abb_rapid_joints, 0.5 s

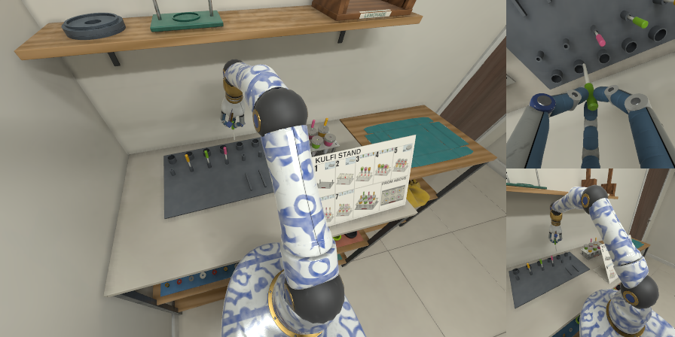R joints -3 39 2 68 1 55 -36, 693 55 237, 29 5 -95, 73 64 26, 8, tips 0 -12 146, 11 6 146, -10 6 146. Torso joints 594. Base. Head -14 50. Camera 15 133 763, 62 -15 -77, -23 -97 0
MoveAbsJ [-3.1,39.3,1.9,68.4,0.7,54.9,-35.9], vmax, fine, tool0;
g_MoveTo 8.2;
Set_thumb [0.0,-11.7,146.0];
Set_index [11.1,6.3,146.2];
Set_middle [-10.1,6.0,145.9];
Set_torso [593.7];
Set_base [0.0,0.0,0.0];
Set_head [-13.6,50.3];

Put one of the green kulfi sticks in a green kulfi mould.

MoveAbsJ [9.1,41.6,1.9,64.8,3.3,56.8,-44.9], vmax, fine, tool0;
g_MoveTo 0.0;
Set_thumb [0.0,-4.1,142.3];
Set_index [0.8,1.0,140.7];
Set_middle [-0.4,0.9,140.3];
